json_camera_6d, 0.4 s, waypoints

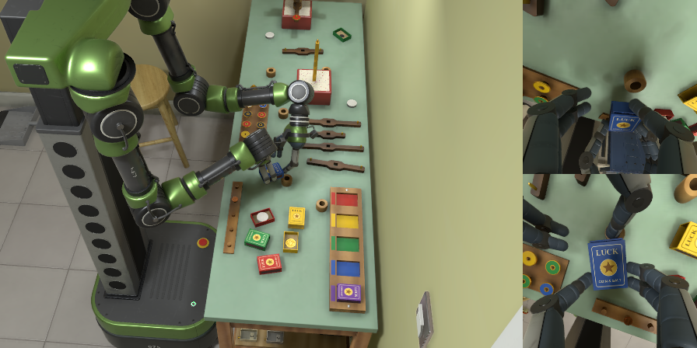R 14 -7 1852, 19 56 81, 37 72 -59, 43, tips 0 -31 145, 12 30 146, -12 30 146. L 64 -41 1887, -37 70 62, 36 72 -59, 53, tips 0 36 145, 12 -34 147, -12 -34 147. Base. Camera 2259, 0 -63 -77
{"right": {"position": [0.014, -0.007, 1.852], "rotation": [0.910, -0.409, 0.063, 0.365, 0.723, -0.587], "gripper": 0.043, "thumb": [0.000, -0.031, 0.145], "index": [0.012, 0.030, 0.146], "middle": [-0.012, 0.030, 0.146]}, "left": {"position": [0.064, -0.041, 1.887], "rotation": [0.856, -0.009, 0.516, 0.365, 0.718, -0.592], "gripper": 0.053, "thumb": [0.000, 0.036, 0.145], "index": [0.012, -0.034, 0.147], "middle": [-0.012, -0.034, 0.147]}, "base": [0.000, 0.000, 0.000]}

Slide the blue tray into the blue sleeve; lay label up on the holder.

{"right": {"position": [0.016, -0.008, 1.852], "rotation": [0.910, -0.410, 0.060, 0.364, 0.723, -0.587], "gripper": 0.029, "thumb": [0.000, -0.021, 0.144], "index": [0.012, 0.022, 0.145], "middle": [-0.012, 0.023, 0.145]}, "left": {"position": [0.062, -0.041, 1.886], "rotation": [0.857, -0.003, 0.515, 0.360, 0.719, -0.594], "gripper": 0.052, "thumb": [0.000, 0.034, 0.146], "index": [0.012, -0.034, 0.147], "middle": [-0.012, -0.034, 0.147]}, "base": [0.000, 0.000, 0.000]}
